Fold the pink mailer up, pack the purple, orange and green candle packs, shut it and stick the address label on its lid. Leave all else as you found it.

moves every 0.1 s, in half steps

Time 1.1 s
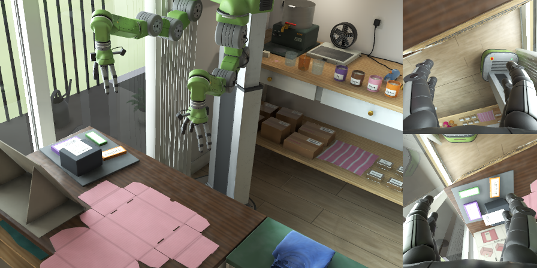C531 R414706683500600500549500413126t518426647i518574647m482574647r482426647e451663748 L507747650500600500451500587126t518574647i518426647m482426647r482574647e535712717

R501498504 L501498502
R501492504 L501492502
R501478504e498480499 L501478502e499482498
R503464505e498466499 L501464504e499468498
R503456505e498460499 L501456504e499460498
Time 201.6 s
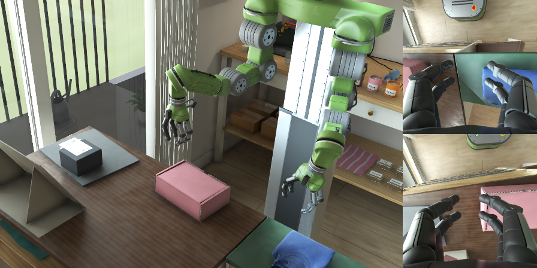C531 R489736631501600500571499429035t518474647i518525646m482525646r482475647e542697682 L592740552481597518571526434060t518538646i518462646m482462647r482538647e628701611

hold
hold
R502500501500500500500
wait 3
R501498504
hold
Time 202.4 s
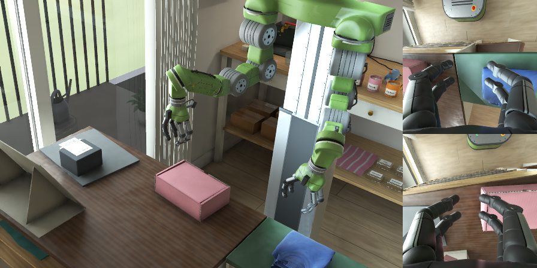C531 R489736631500600500571500429035t518474647i518525646m482525646r482475647e542697682 L592741552481597518571526434060t518538646i518462646m482462647r482538647e628700611

hold
hold
B502498501
B506490502
B513480505
B520469507
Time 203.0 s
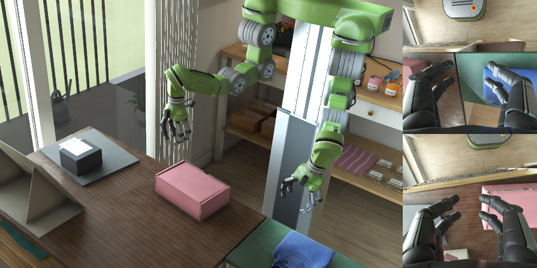C531 R486735631500600500571500430035t518474647i518525646m482525646r482475647e537697683 L590741552480596518571527435060t518538646i518462646m482462647r482538647e624700612

B527460509
B532453511
B535448513
B536445513
B537445513
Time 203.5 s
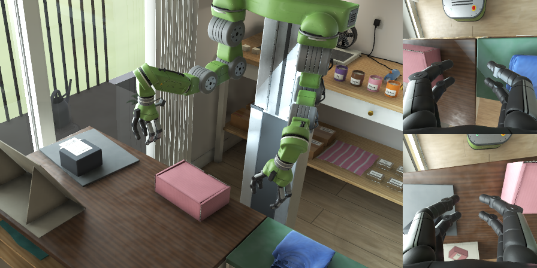C531 R457736631500600500574500433035t518474647i518525646m482525646r482475647e508697684 L564741556480597517574526437060t518538646i518462646m482462647r482538647e598700617

B536447512
B532452512
B528457510
B523466508
B517475506
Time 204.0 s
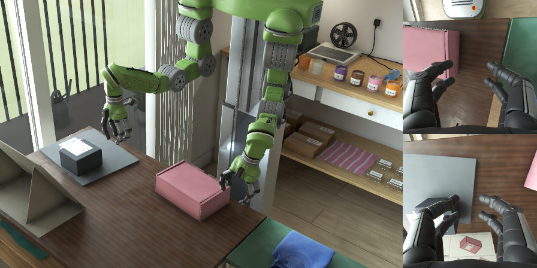C531 R430736629501600500577499436035t518474647i518525646m482525646r482475647e480697684 L540740559480597516576526440060t518538646i518462646m482462647r482538647e572700621

B509486504
hold
hold
hold
hold
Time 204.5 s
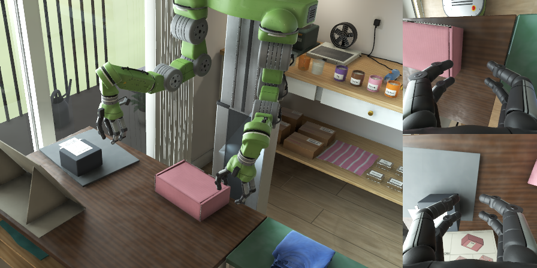C531 R428736629500600500577500436035t518474647i518525646m482525646r482475647e476697684 L539740559479597516576526441060t518538646i518462646m482462647r482538647e568700621

hold
hold
hold
hold
hold
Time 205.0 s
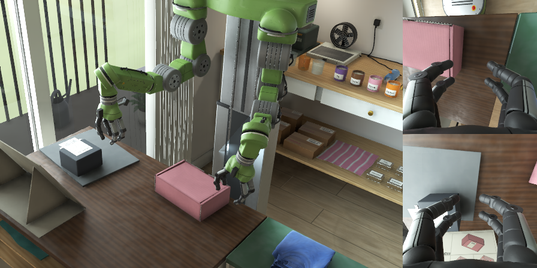C531 R427736628500600500577500436035t518474647i518525646m482525646r482475647e476697684 L537741559480597516576526441060t518538646i518462646m482462647r482538647e568700621

hold
R483498508497500497500
R456498515492500492500
R422496526488500484500
R395494535482500481500
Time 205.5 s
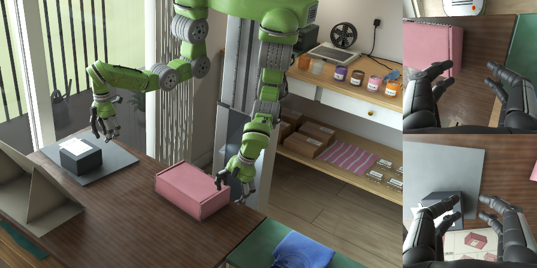C531 R419736631507600495577492437035t518474647i518525646m482525646r482475647e470696684 L538741559479597516576526441060t518538646i518462646m482462647r482538647e568700621

R377492541479500478500
R372492544478500475500e389448503 Le501502498
R374492542479502478500
R386492539481502480500
R413494530483500485500
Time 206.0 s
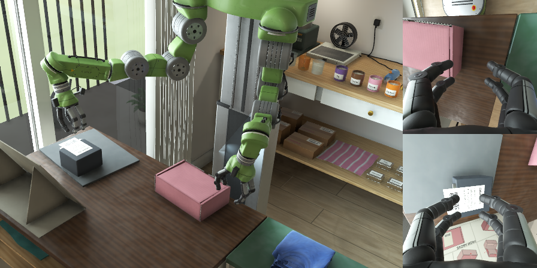C531 R388734640529593478571464440035t518474647i518525646m482525646r482475647e441683684 L538741559480597516576526441060t518538646i518462646m482462647r482538647e568700621

R442494521488500492500
R474496512494502498500
R495496505
hold
hold
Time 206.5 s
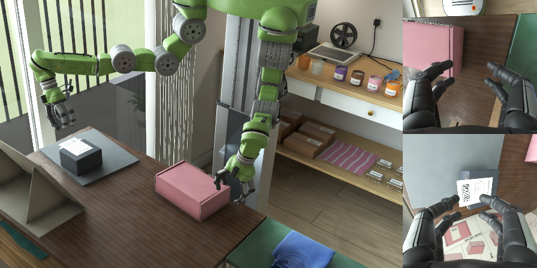C531 R380734643533591473570458442035t518474647i518525646m482525646r482475647e432679685 L538740559480597516576526441060t518538646i518462646m482462647r482538647e568700621

hold
hold
R504508501e499514498
R506520502
R506536500500498500500
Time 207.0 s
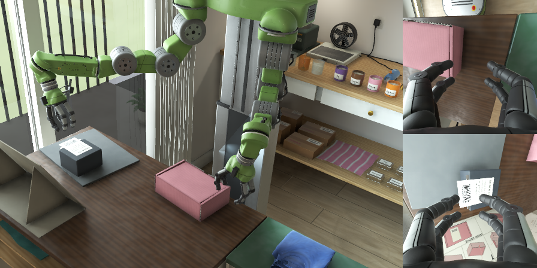C531 R380736643532591473570458442035t518474647i518525646m482525646r482475647e433682685 L538741559480597516576526441060t518538646i518462646m482462647r482538647e568700621

R506546500
R506550500
R506546500
R507536498
R507528498
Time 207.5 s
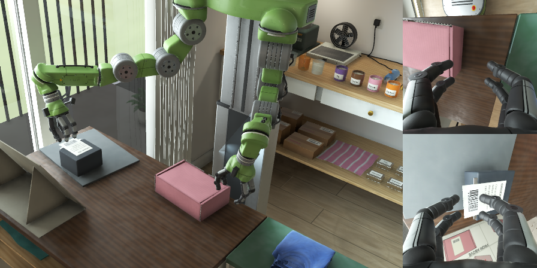C531 R381748642533591473570458443035t518474647i518525646m482525646r482475647e433689685 L538740559480597516576526441060t518538646i518462646m482462647r482538647e568700621

R509518496
R512510493
R515504490
R517500490
R515498492
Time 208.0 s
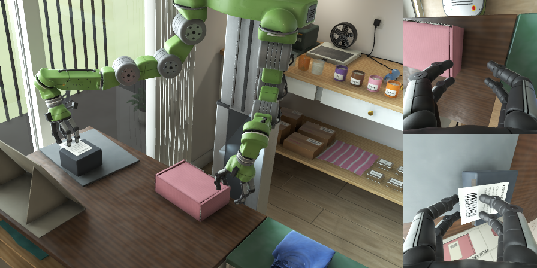C531 R383751640533591473570458442035t518474647i518525646m482525646r482475647e436692684 L538740559480597516576526441060t518538646i518462646m482462647r482538647e568700621

R512496493
R509496496
R506496500t500503500i500498500m500498500r500503500
R501496502t500503499i500496499m500496499r500504499
R499496504t500510497i500485496m500485496r500515496
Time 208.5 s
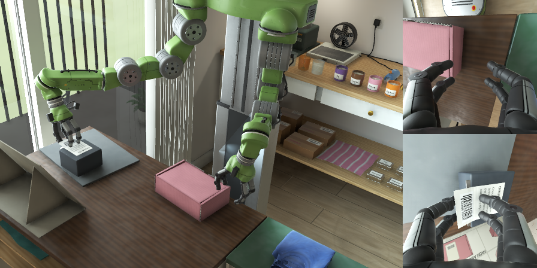C531 R385750639533591473570458442031t518476646i518524646m482524646r482476646e437692684 L538740559480597516576526441060t518538646i518462646m482462647r482538647e568700621

R496496505t500504500i500496500m500497500r500504500
R496496505i500498501m500498501r500503501
R496494505t500501502i500501502m500501502r500499502
R498494506t500503499i500494499m500494499r500506499
R498496506t500514495i500480492m500480492r500520492
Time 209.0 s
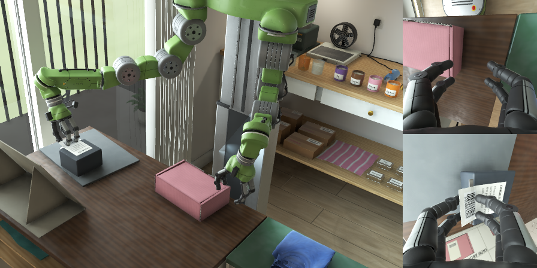C531 R384750640533591473570458442018t518482646i518517646m482517646r482483646e436691684 L538740559480597516576526441060t518538646i518462646m482462647r482538647e568700621

R498496506t500504500i500497500m500497500r500503500
Ri500504502m500500502r500499502
Rt500496502i500501501m500502502r500498502
Rt500503499i500494498m500495498r500506498
Rt500507497i500489496m500491496r500509496
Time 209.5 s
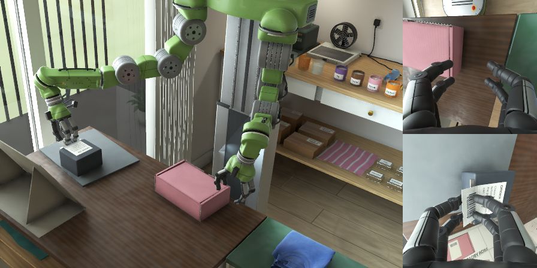C531 R383750641533591473570458442009t518487646i518512645m482512646r482490645e435691685 L538740559480597516576526441060t518538646i518462646m482462647r482538647e568700621

Rr500509497
R501498502t500501500i500494499m500495499r500504499
Ri500494498
Rt500501500i500493497m500494498r500505498
Rm500493497r500507497
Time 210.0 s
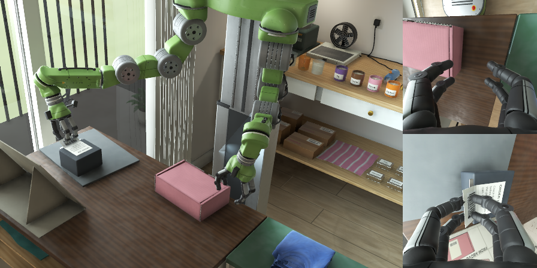C531 R383749640533591473570458442003t518491645i518510645m482510645r482492645e435690685 L538741559480597516576526441060t518538646i518462646m482462647r482538647e568700621

R501500502t500504498i500491496m500492497r500508496
Ri500489496m500490496r500509496
Ri500488495m500489495r500510496
Rt500504498i500487494m500487494r500510495
Ri500486493m500487494r500511495
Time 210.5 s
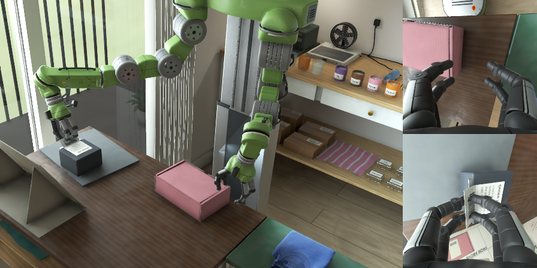C531 R383749640533591473570458442001t518493644i518509645m482509645r482494644e435690685 L538741559480597516576526441060t518538646i518462646m482462647r482538647e568700621

Rt500505498i500485493m500485493r500512494
R501500502t500506498i500484493m500484493r500513494
R504498499t500506497i500483491m500483491r500514493
R509492496t500507497i500482491m500482491r500515493
R512488495i500482491r500516492
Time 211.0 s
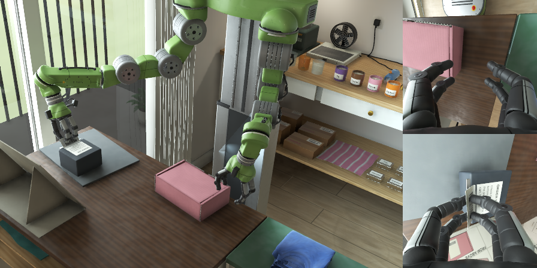C531 R384748640533591473570458442000t518494643i518507644m482507644r482495643e436690684 L538740559480597516576526441060t518538646i518462646m482462647r482538647e568700621

R515482492t500508496i500482490m500482490r500516491
R517474490i500481490m500481489r500517491
R518468488t500509495i500481489m500479488r500518490
R520468489i500480488m500478487r500518490
R518466488t500510495i500479487m500477486r500519489
